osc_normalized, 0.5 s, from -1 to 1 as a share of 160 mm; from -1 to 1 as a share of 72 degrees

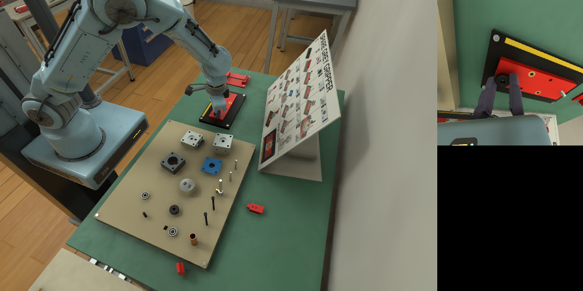R 443 296 17, 0 1 -100, -55 83 1, 23. Base. Camera 712 -303 602, -26 58 -77, 92 38 -2

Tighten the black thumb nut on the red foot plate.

[0.070, 0.003, -0.001, -0.001, 0.000, -0.768, 1.00, 0.000, 0.000, 0.000]
